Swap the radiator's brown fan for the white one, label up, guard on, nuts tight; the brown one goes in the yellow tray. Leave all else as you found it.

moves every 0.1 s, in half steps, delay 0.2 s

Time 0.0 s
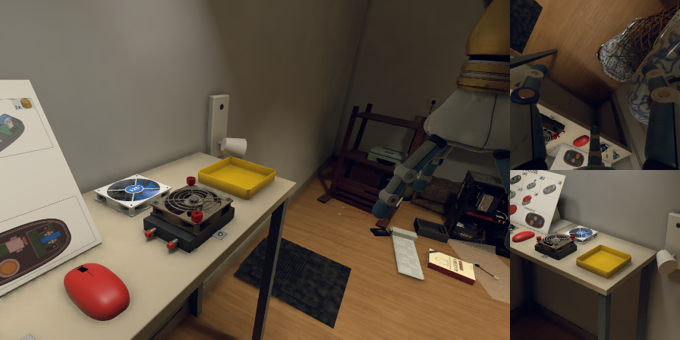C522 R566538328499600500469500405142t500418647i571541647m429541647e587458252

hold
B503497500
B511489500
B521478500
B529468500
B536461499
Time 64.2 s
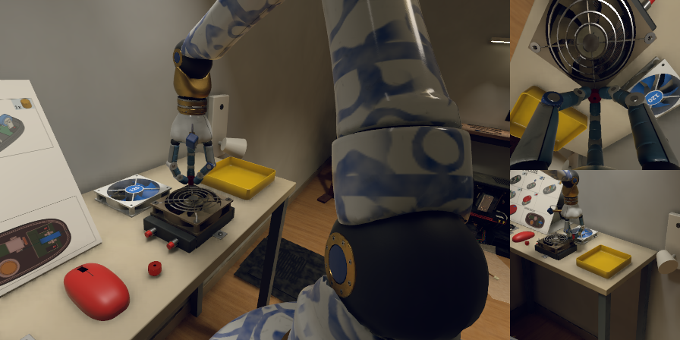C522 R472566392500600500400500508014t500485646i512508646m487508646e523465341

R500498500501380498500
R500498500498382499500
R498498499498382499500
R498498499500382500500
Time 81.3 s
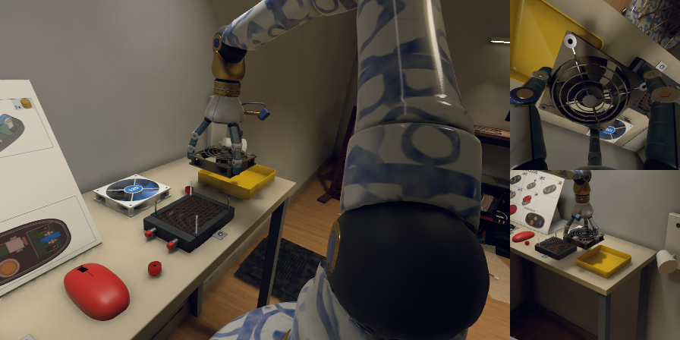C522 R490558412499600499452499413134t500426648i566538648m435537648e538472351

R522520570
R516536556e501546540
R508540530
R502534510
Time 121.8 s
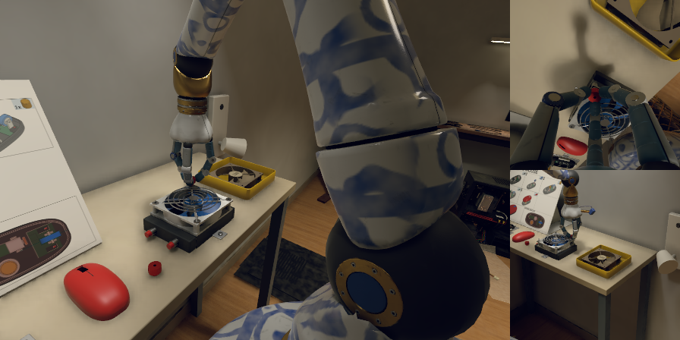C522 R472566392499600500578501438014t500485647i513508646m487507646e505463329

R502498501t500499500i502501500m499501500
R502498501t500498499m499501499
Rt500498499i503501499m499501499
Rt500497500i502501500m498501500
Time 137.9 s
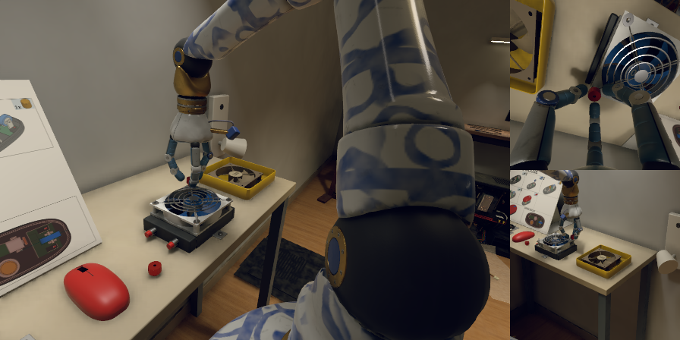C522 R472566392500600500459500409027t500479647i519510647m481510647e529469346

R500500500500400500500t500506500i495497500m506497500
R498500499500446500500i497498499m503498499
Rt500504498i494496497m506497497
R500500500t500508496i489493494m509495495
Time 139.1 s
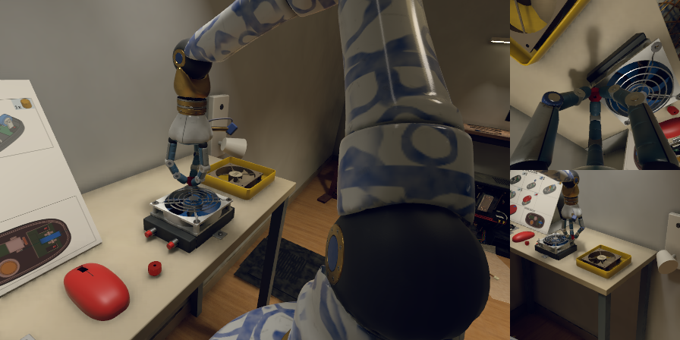C522 R472567392500600500462500408014t500485646i513508646m488507646e528468346

R501498498500620500500i483489489
R501498498500620500500
R503498499500618500500
R501498498500620500500e483492485
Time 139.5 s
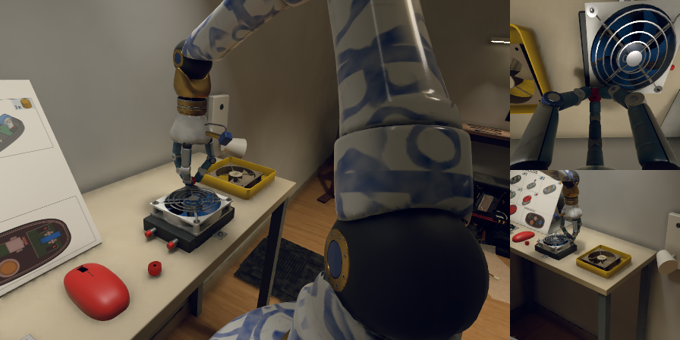C522 R472567392500600500404500472013t500485646i512508646m488507646e523466341

R501498498500618500500
R501498498500618500500
R501498498500618500500
R501498498500620500500
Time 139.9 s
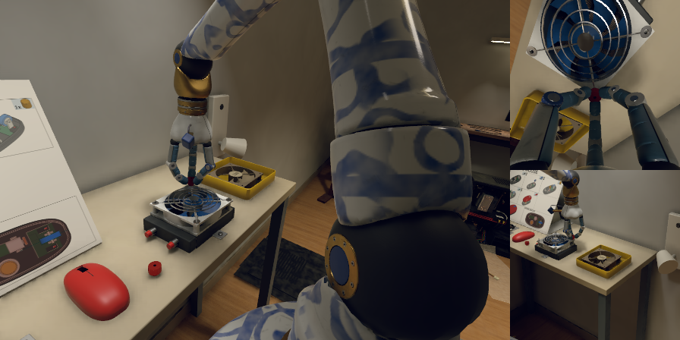C522 R472567392500600500418500557013t500485646i512508646m488507646e518464338

R501498498500620500500
R501498498500618500500e484496486
R501498498500618500500
R501498498503620499500
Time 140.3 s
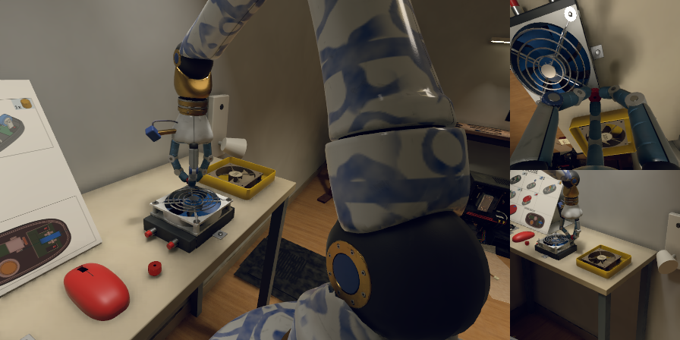C522 R472567392500600500494500600013t500485646i513508646m488507646e514464335

R498498499503620499500i483489489m514489491
R498498499500620500500
R500498500500620500500e486500491
R499498502502618501500i481491489m513487491
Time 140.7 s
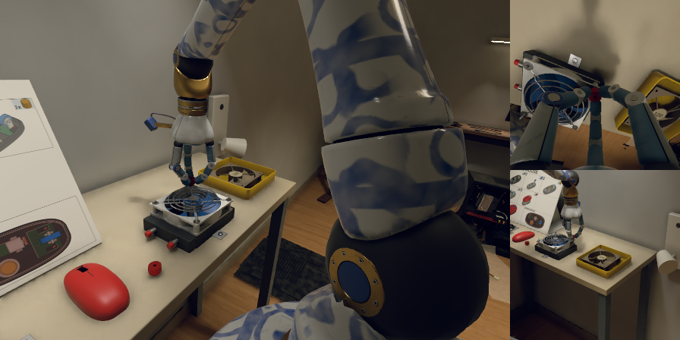C522 R472567392500600500574500567014t500485646i514507646m489508645e509463332

R499498502502620501500
R501498503503620499500
R503498504501620498500i479494488m512488491
R504498502500600500500
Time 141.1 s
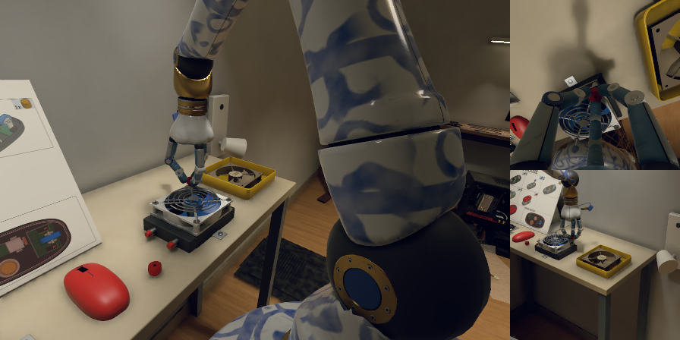C522 R472567392499600500599501485013t500485646i516504646m489507645e505463329

R502498501500554500500i480500490m512484490
R503498499501518498500i479503491m510481490
hold
Ri478504491m509479490
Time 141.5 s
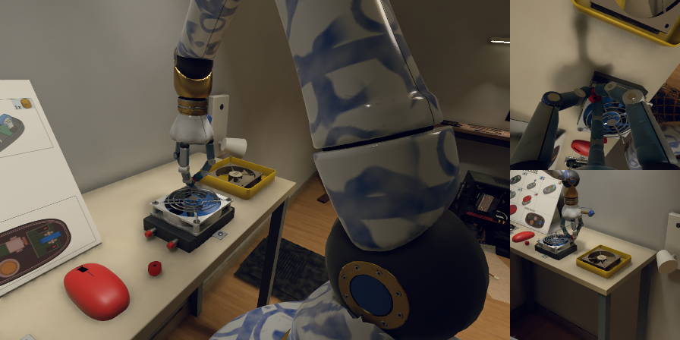C522 R472567392500600500574500433013t500485646i514500645m490511646e503464328

Rt500509496i488499495m508491495
R503496499t500502499i498500499m501498499
R503488499t500499500i501500500m500501500
R502474501t500499500i501501500m499500500
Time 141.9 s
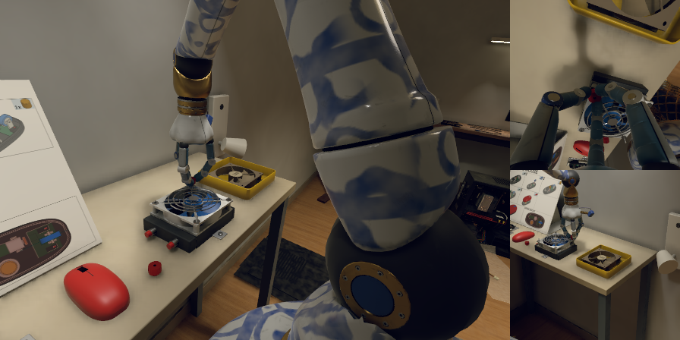C522 R472567392500600500574500433014t500485646i515500645m490511646e503464328

R501464494500490500500t500501499i499500499
R499464475500466500500t500498500i502503500m497500500
R497472454500440500500t500492500i506509501m491502500
R497486437500416500500i506510502m491502501
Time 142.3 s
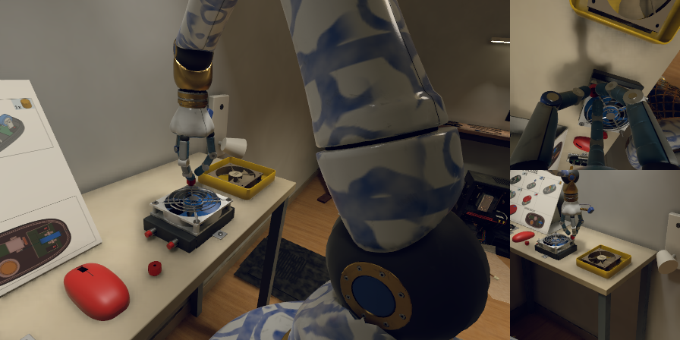C522 R472561391500600500578500438015t500484646i515500645m489511646e506461325

R496496425498398499500
R496500419498390499500i502504500
R495500416498388499500i501502500m498500500
R495500416498388499500
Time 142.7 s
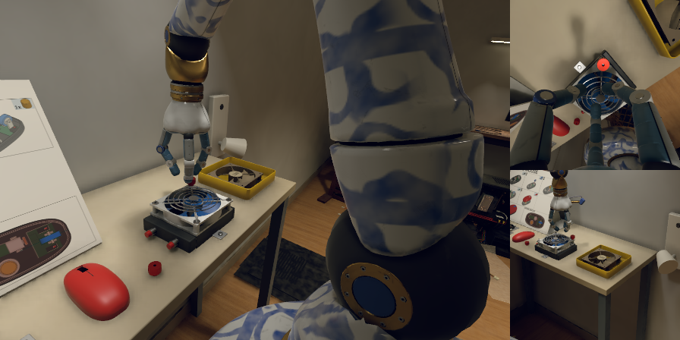C522 R471558377500600501600500499031t500476646i521510647m480513647e513456316

R495500416498386499500i500501500
R494498418498388499500
R494500418498388499500
R497504417496388498500
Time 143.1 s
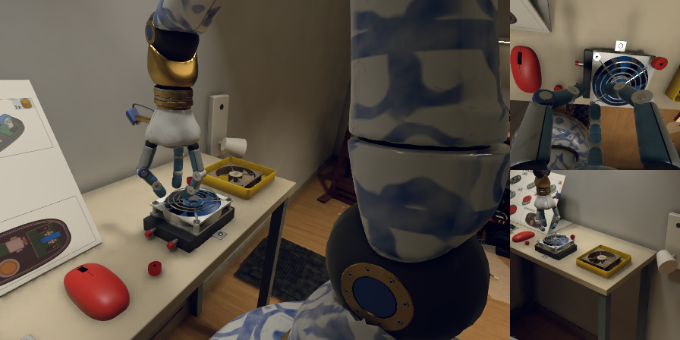C522 R470558358500600501566499575033t500476646i521512646m479513647e520452307

R496518423496396498500
R496544438498416499500
R498560457498442499500
R499560478498470499500
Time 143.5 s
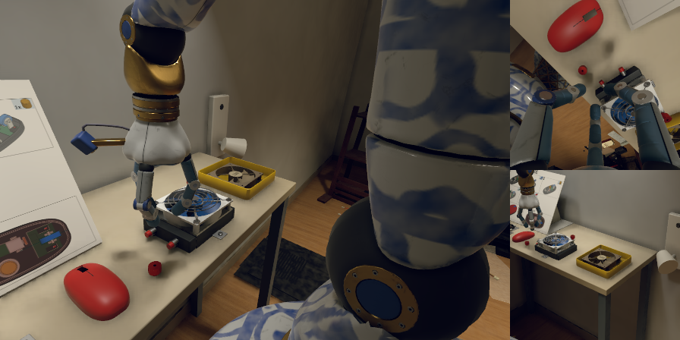C522 R469561341500600501493499600033t500476646i521512646m479513647e522451302

R499548493
R500530500
R500512500
hold
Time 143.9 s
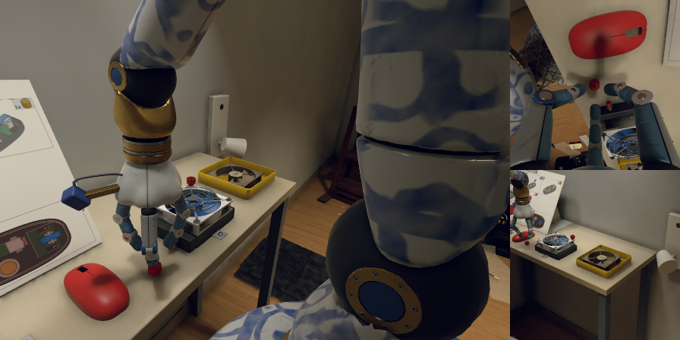C522 R469573337501600500473500596033t500476646i521512646m479513647e517453306

R500500500
hold
hold
R501514498i499499499m501499499
R501526498t500504499i494497498m506496498
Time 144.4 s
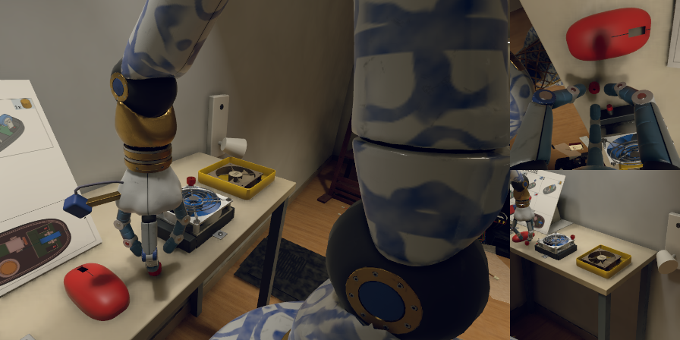C522 R469574337500600500473500596033t500476646i521512646m479513647e516453307

R500524500t500501500i499499500m501499500e489506519
R501516498t500503499i496498499m504497499
R502510501t500502501i499499501m501499501
R500506500t500503501i498499501m502499501
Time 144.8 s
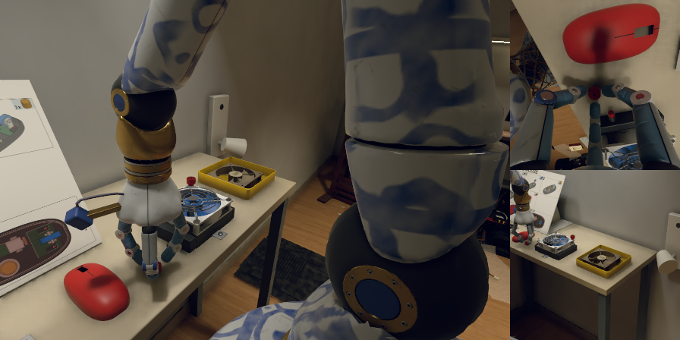C522 R469579337500600500474500596027t500478646i518510645m482510646e514454310

Rt500503501i498499501m502499501
R500502500t500504500i497498500m503498500
Rt500502499i498499499m502499499
Rt500505498i494497497m506497497
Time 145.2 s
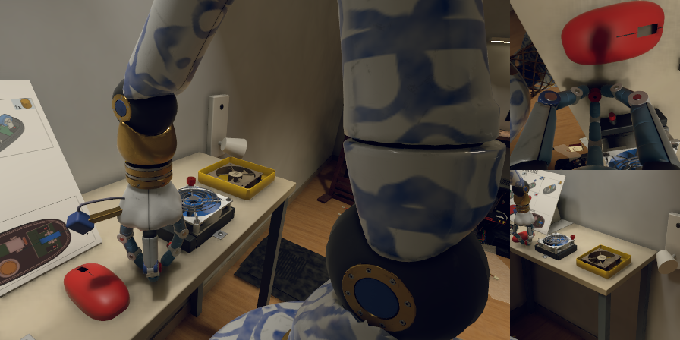C522 R469580337500600500474500596020t500482647i515509646m485509646e513454310

Rt500500501i500501500m501500500
Rt500503499i496498499m504498499
R500498500t500506498i493496497m507496497
R500486500t500510495i488493493m512493493
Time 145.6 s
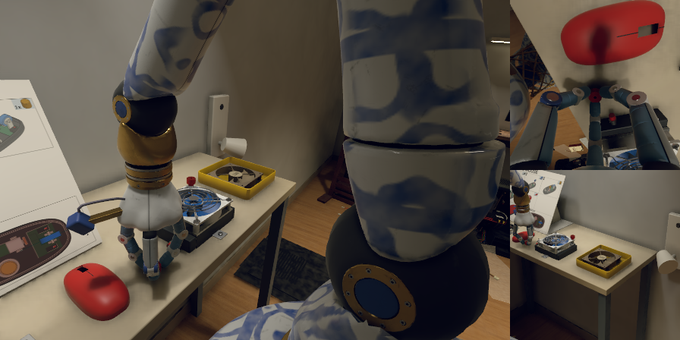C522 R469580337500600500474500596017t500483647i514508646m486508646e513454310

R500466500499496502500i488493493m512493493
R502436501500474500500
R503414504500448500500
R506426511500420500500
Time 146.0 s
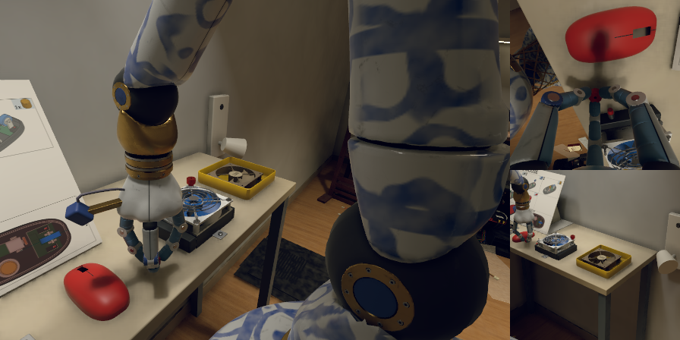C522 R469572337500600500466500594014t500485646i513508645m487507645e519453306

R509450518499398497500
R513470524499388497500
R516482523499386497500
R515490525501384498500
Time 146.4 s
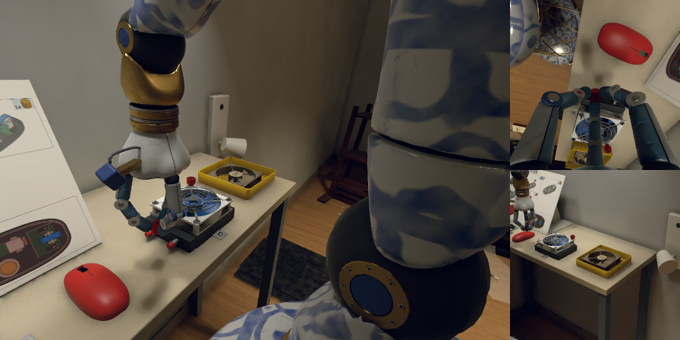C522 R471560340499600500413499549014t500485646i513508645m487507645e525451301

R515494525501384498500
R517496526501384498500
R517498526500384500500i489493494m512495494
R517498526498384499500
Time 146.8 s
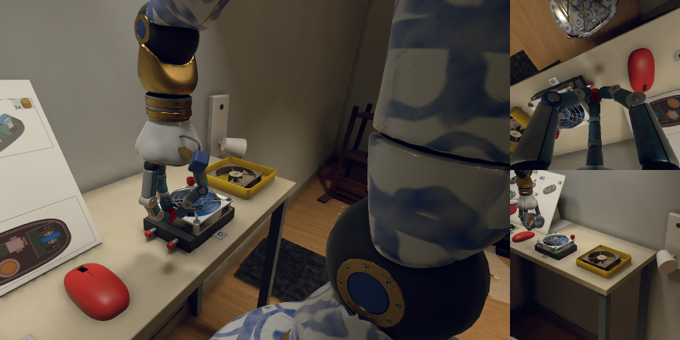C522 R475558345500600500406500465014t500485646i513508645m487507645e526451301

R515500525501386498500
R515500525501386498500
R518500524500384500500
R518502524500386500500
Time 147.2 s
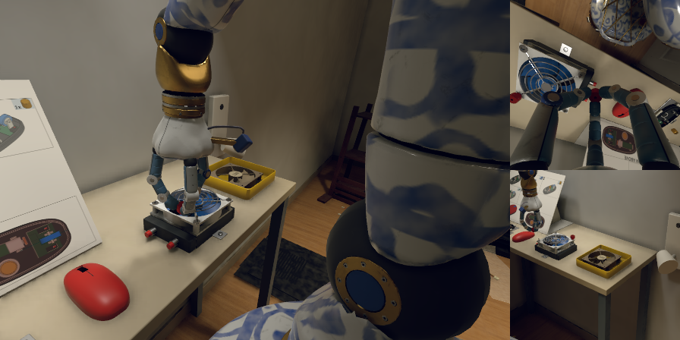C522 R478558351500600500466500406014t500485646i513508645m487507645e526451302

R516506523500394500500
R509512518501420498500
R506518510501450498500
R505516504500476500500
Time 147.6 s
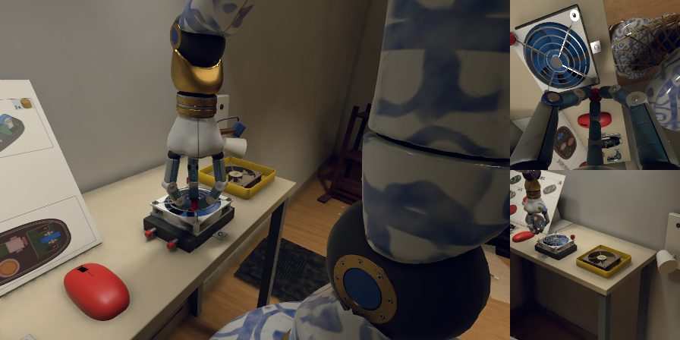C522 R481560356500600500539500408014t500485646i513508645m487507645e525451305

R502510501
R500504500502500501500
R500502500
R500500500
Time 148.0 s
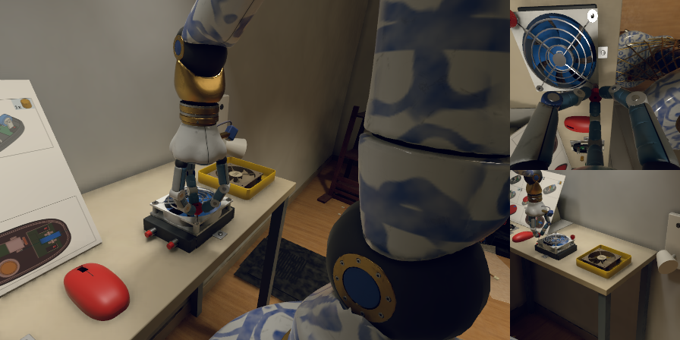C522 R482562356500600500549500413014t500485646i513508645m487507645e524452306

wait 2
R500502500
R500506500
R500510500
R500510500
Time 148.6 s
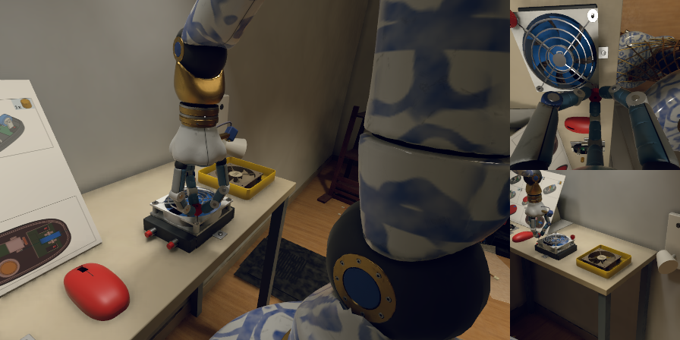C522 R482563356500600500549500413014t500485646i513508645m487507645e524452306

R500508500
R500504500
hold
Ri488493494m511496495
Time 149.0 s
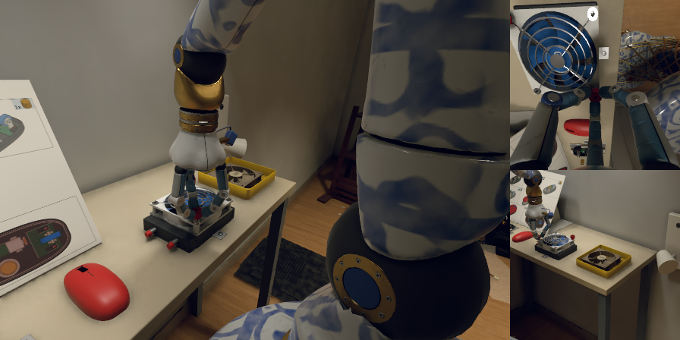C522 R482565356500600500549500413014t500485646i513508645m487507645e523452307

hold
hold
R500506500
R500510500500508500500
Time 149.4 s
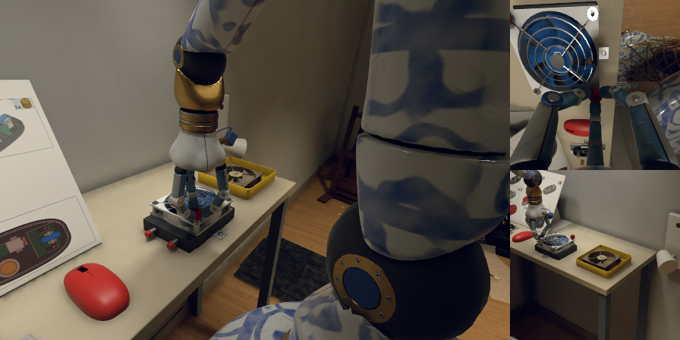C522 R482565356500600500549500413014t500485645i514508646m488508645e523452307

R500506500500550500500
R500502500500594500500
R502502501500614500500
R503502499500620500500
